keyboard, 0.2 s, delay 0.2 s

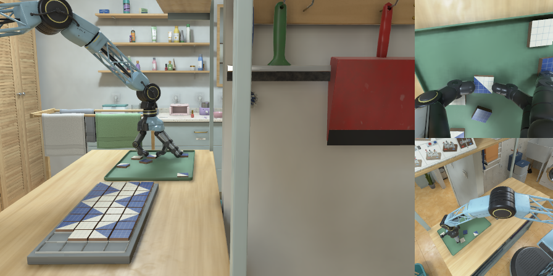R -241 351 1499, 4 100 0, 99 -4 -15, 32, tips 0 -29 158, 30 118 163, 0 26 160, -30 122 159. Camera 364, 0 18 98, 100 0 0

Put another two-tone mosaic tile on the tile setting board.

> a1 r6 s1 x15 thumb 0 1 0 index 0 -2 1 ring 0 -7 4
